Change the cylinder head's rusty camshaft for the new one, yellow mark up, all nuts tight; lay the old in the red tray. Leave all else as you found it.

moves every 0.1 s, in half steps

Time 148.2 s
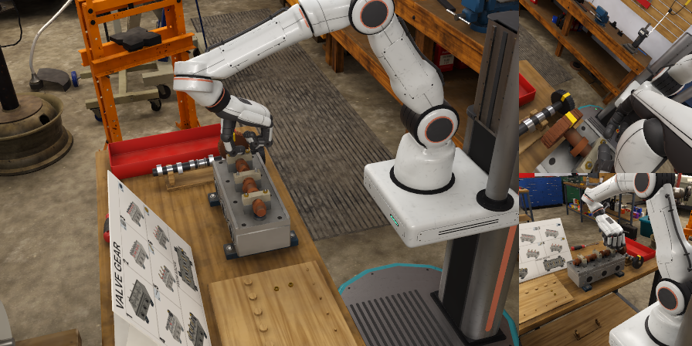C534 R477702572499600501592501538002t525550655i525584657m509562605r486557594l470556584e547610571

R498500500496604500500
R500498502496604500500i501500500
R500500502496600500500
R500500502496590502500
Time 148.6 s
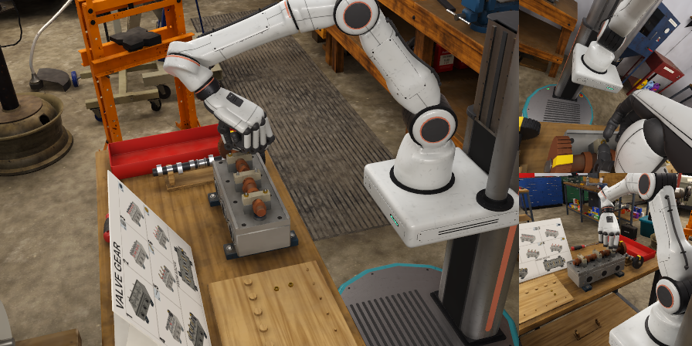C534 R477702572500600501593500462002t525550655i526584657m509562605r486557594l470556584e543612579

R500498502496554502500i499500499
Ri499500500
hold
R502498500498500502500
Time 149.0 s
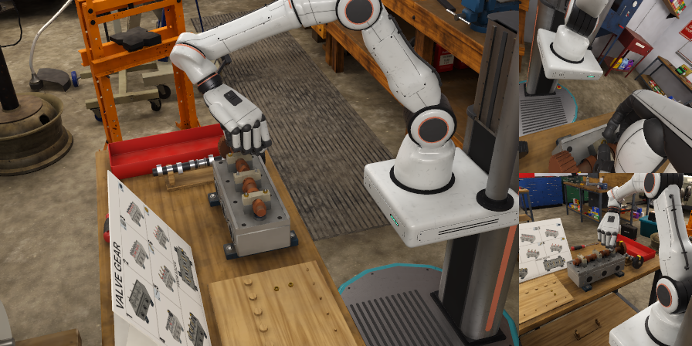C534 R476702572500600500581500441002t525550655i525584657m509562605r486557594l470556584e545611582

hold
hold
R502498500500498500500t500503500i500496500
R502498500500494500500t500505500i501495500
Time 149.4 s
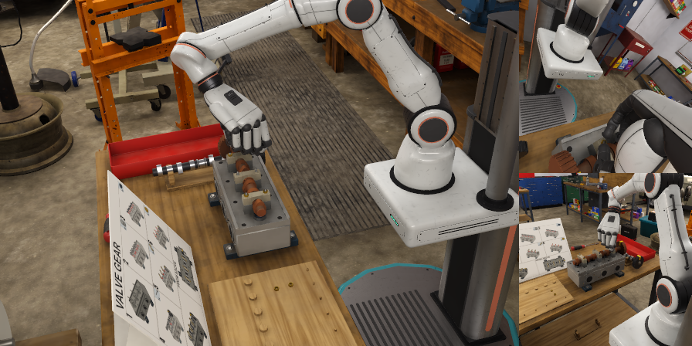C534 R476702572500600500581500441001t525550655i525584657m509562605r486557594l470556584e545611582

R502498500500488500500i501495500
R502500500500480500500t500504500i501494500
R502500500500468500500t500498500i500494500
R504498500500454500500t500502498i500496498m500500499r500500499l500500499
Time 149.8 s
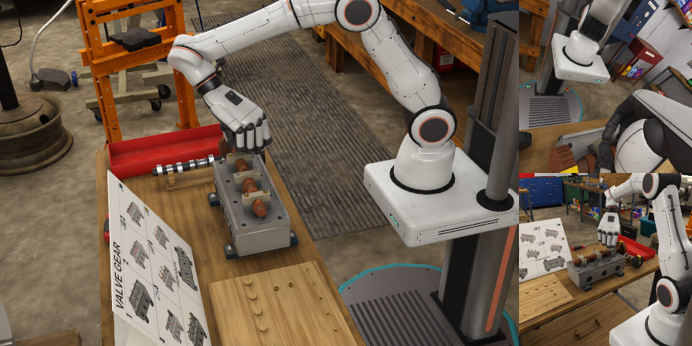C534 R476702572499600499589500455000t525553655i526579658m509562605r486557594l470556584e544611580

R504500500500428500500t500503498i500497497m500500497r500501497l500500498
R502500500502404500500t500505498i501496497m500500496r500500496l500501497
R504500500502394500500i501495498m500500496r500500496l501501497
R504500500502392500500t500505498i501494498m500500496r500500496l501501497
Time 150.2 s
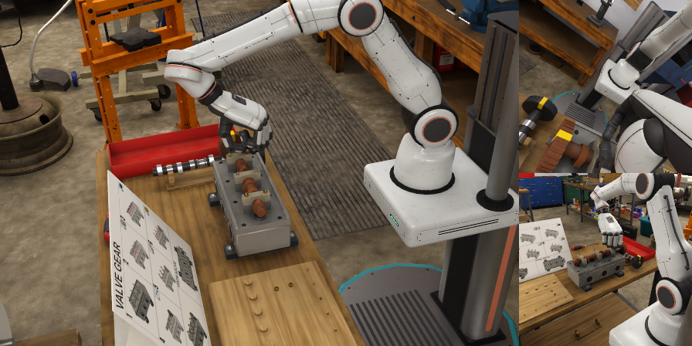C534 R477702572499600498598502519000t524554654i526578657m509562601r486557590l470556581e545611573

R504500502504394500500t501506498m500500496r500501496l500501497
R502500502504390500500t501507497i501493497m500500496l500501497
R502502502504392500500m500500496r500501497l500500497
R502502502502392500500t501508497i501492496m500501497r500501497l501500498
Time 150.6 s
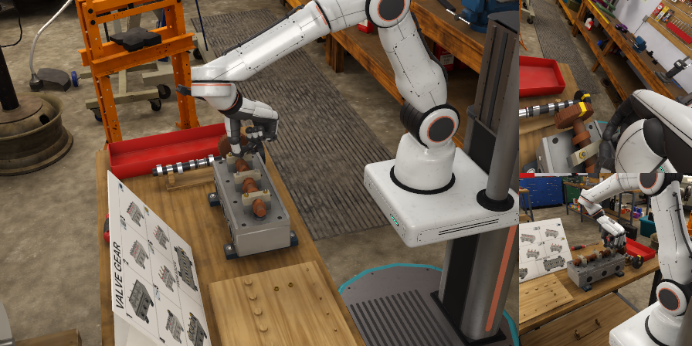C534 R478702573500600498553501585000t524554655i526578657m509562596r486558586l469558578e559604569

R502502502502394500500
R502502502502394500500t502509496i502491495m500501497r499501497l500501498
R500500502502398500500
R500500502500402502500t502510495i502489495m500500497r499501497l500501498
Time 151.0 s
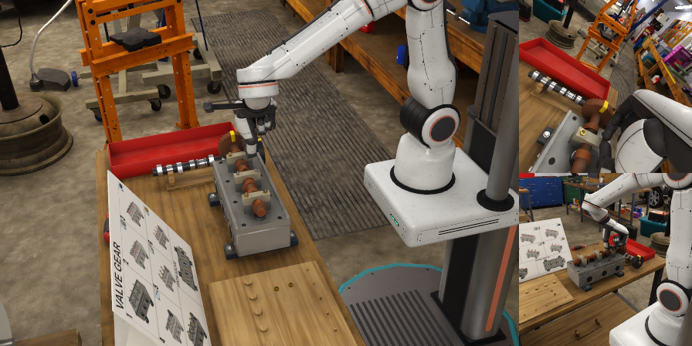C534 R478702574501600499477501597000t524554655i526579657m509563593r486559583l469558575e580598574

R498500502500406502500
R498500502500410502500t502511495m500500498r500502498l500501498
R498498500500420502500
R498500500498428502500
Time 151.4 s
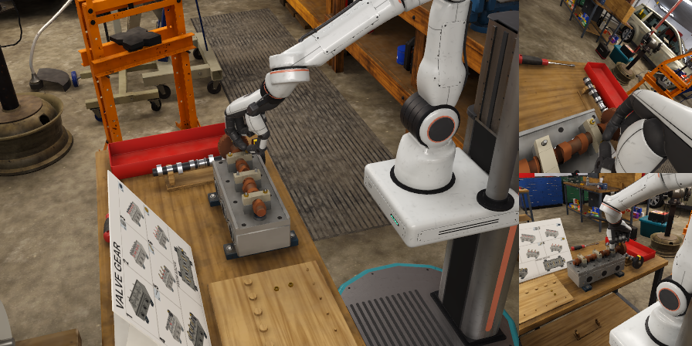C534 R477702574502600500421501561000t524554655i526578657m509563591r486561580l469559573e598597580

R498500500498436502500i502489494m500501499r500501499
R500500500500448504500
R500500500500456504500
R500500500498460502500
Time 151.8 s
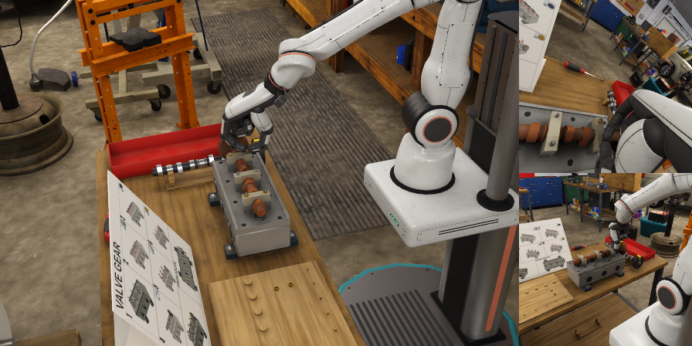C534 R477702574501600501403500523000t524554655i526578657m509564590r486561580l469559573e604598580

R500500500498464502500
R500500500500466502500
R500502498500466500500
R500500498498466500500
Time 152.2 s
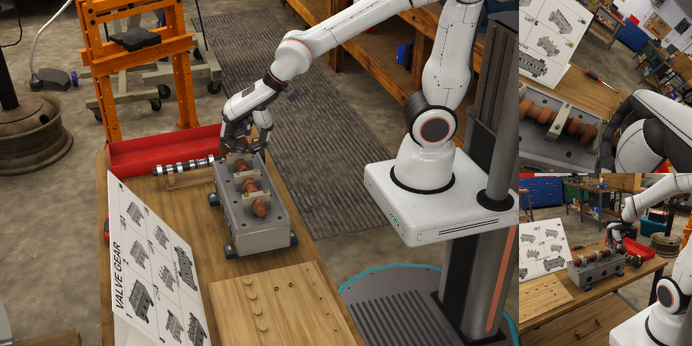C534 R477702574500600501400500496000t523554655i526578657m509564590r486561580l469559573e604597579

R500500498498466500500
R500500498500464500500
R500500498500462500500
R500500498498458500500
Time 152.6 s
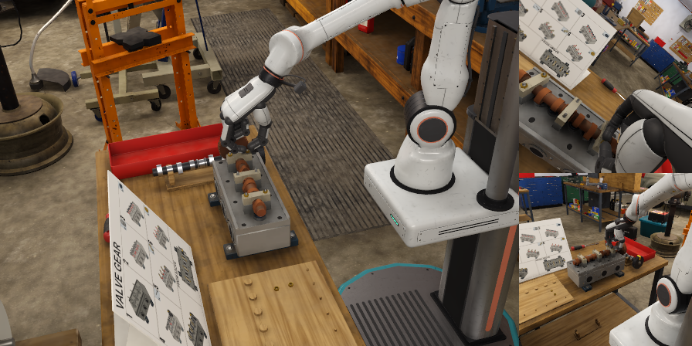C534 R476702574500600501405500468000t523554655i526578657m509564590r486561580l469559573e600597578

R500500500498452500500
R500500500498446500500
R500500498500440500500
R500502498500430500500
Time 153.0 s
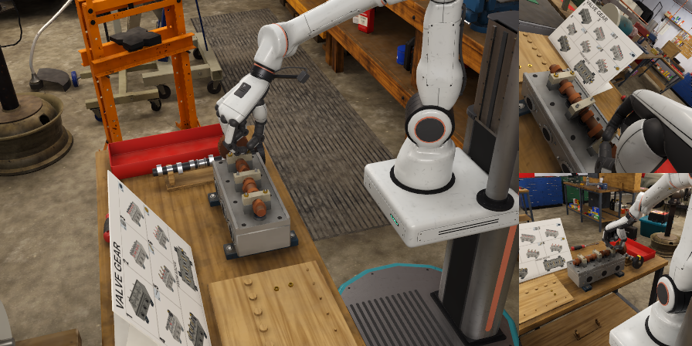C534 R476702574499600501426500433000t523554655i526578657m509564590r486561580l469559573e590597579

R500502498500422500500t504512494i502490495m500500499
R500502498500414498500
R502502498500404496500
R502502498500398496500
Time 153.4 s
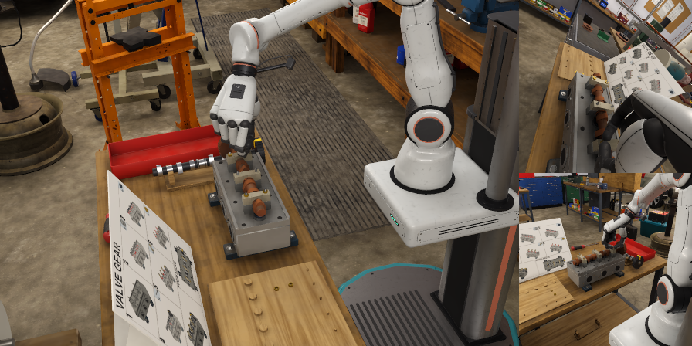C534 R476701573497600501482500402000t524554655i526578657m509564589r486561580l469559573e571600584

R502502498500412496500
R502502498500454496500
R502504500500488496500
hold
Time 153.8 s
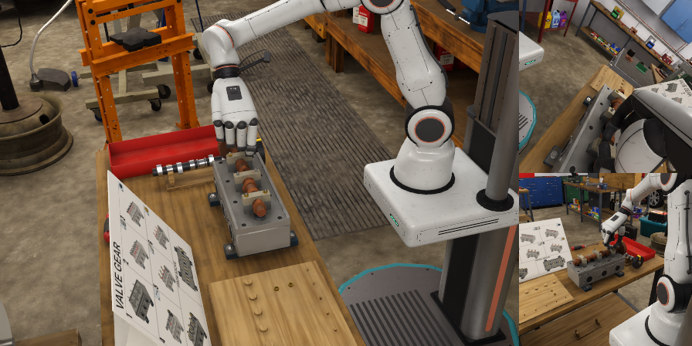C534 R475701573498600499522499403000t525554655i526578657m509564589r486561580l469559573e559604586

hold
R502498500500500500500
hold
hold
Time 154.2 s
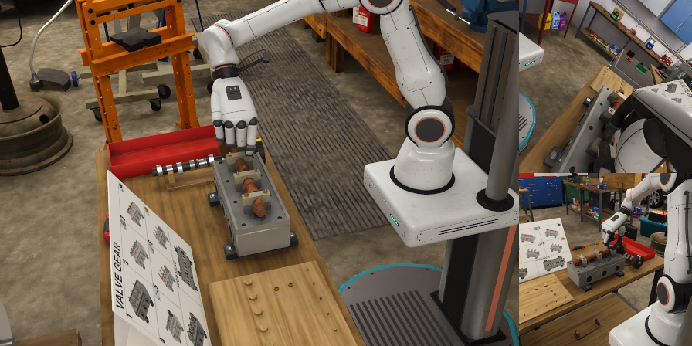C534 R475701573498600498523499403000t525554655i526578657m509564589r486561580l469559573e559604586

hold
R502498500500500500500
hold
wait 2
R502500500504510500500t501510494i501493496
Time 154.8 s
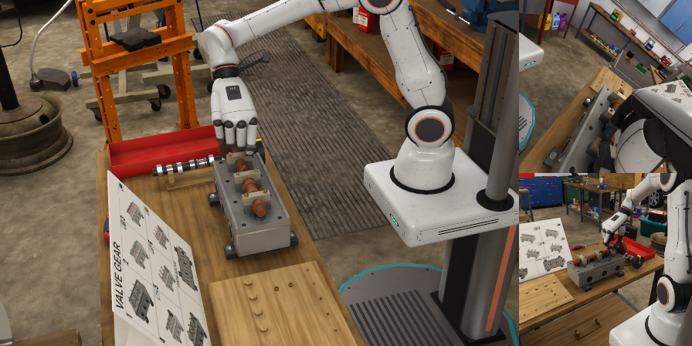C534 R475701573499600498523498403000t525553655i526578657m509564589r486561580l469559573e559604586

R504502502504524498500t500504498i500497499
R504504502502556500500t500499500i500501500
R504502504502586500500t501499500
R504502506502596502500t501498500i500503500
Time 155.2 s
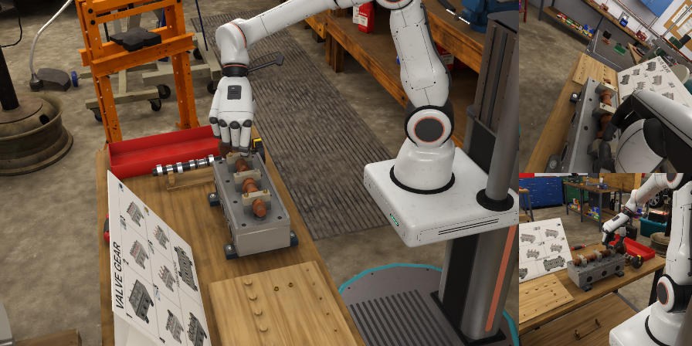C534 R475702573500600500484500401000t524553655i526578657m509564589r486561580l469559573e569600585

R504500504502596502500t501497500i500503500
R504498504502588504500t500495500i499506500m500499502r500499501l500499501
R504498504502580506500t500497500m500499508r500497504l501497504
R504498502502570506500t499500500i499503500m500497510r500498504l502496506
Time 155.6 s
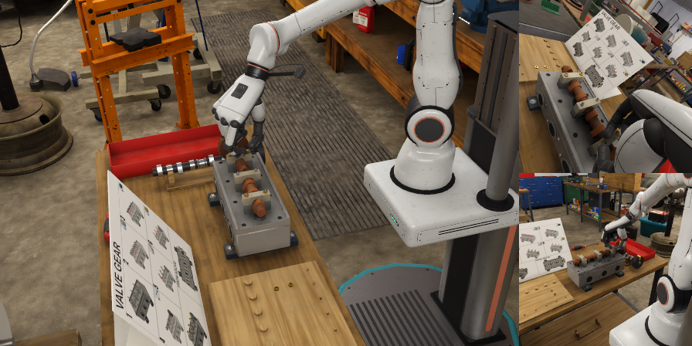C534 R476702574501600500426501432004t525548655i525584657m509563591r486560581l468558574e588597580

R504496500502560504500m500498511r500498509l501499506
R502496502502552502500i500499500m499499508r500499507l501499504
R502498502502546502500m499501506r500500505
R502498502504542504500m500500503r500500503l500500502
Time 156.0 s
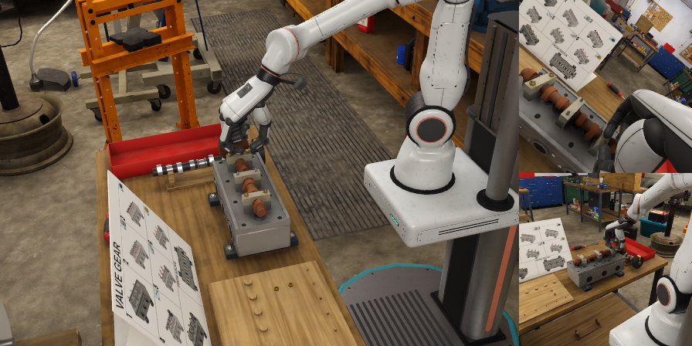C534 R476702574501600499405501468001t524550655i525584657m509561603r486558590l470556580e599597578

R502498502504538502500m500501502r500500503l500500502
R500500502502536502500l500500502
R500498502502534502500m500501501r500499502l501500503
R502498500502532502500
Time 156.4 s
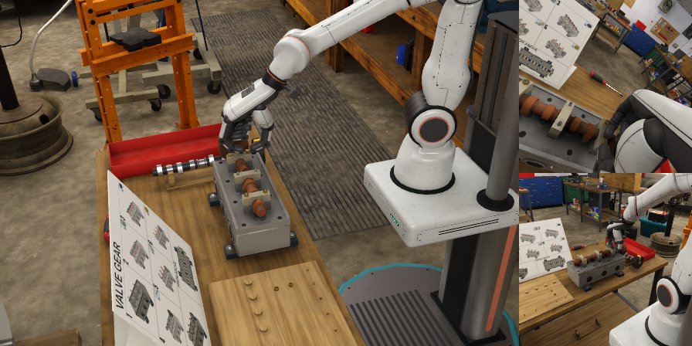C534 R477702574500600499400500495002t524550655i525584657m509562605r486558593l469556583e604597578

R500498500502532500500m500500501l501500502
R500498500502534500500
R500496502502538500500
R500496502502542500500
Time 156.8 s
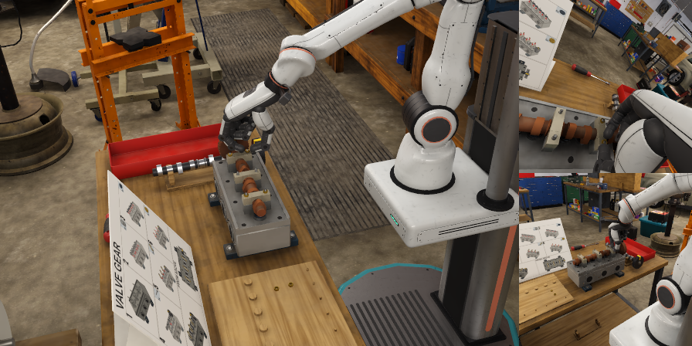C534 R477702574501600499402501522002t524550655i525584657m509561605r486557594l470556585e605598580

R498498500502546500500
R500498498502554500500
R502500498502562500500
R502498498504572500500
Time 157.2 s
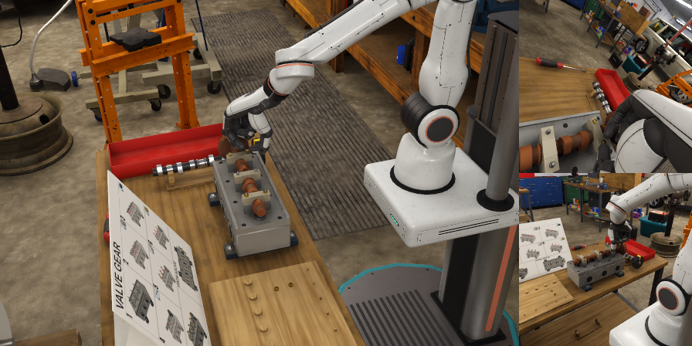C534 R477702574500600498420501559002t524550655i525584657m509561605r486557594l470556585e600597580

R502500498504580500500
R500502496502586498500
R500502498500590498500
R500502498502594498500
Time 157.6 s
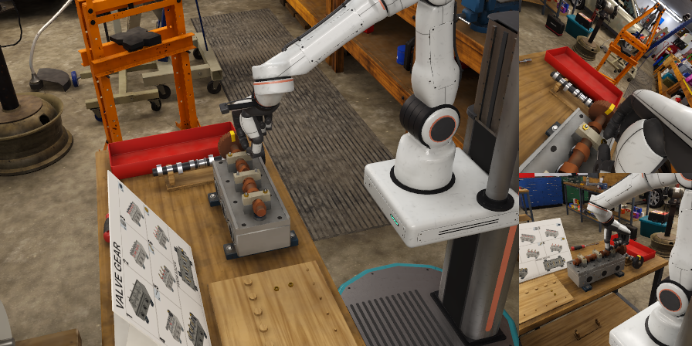C534 R478702574499600499472501596002t524550655i525584657m509561605r486557594l470556585e583597575

R500502496502598496500
R498502496500602496500
R498500498500604498500
R498500500500604498500
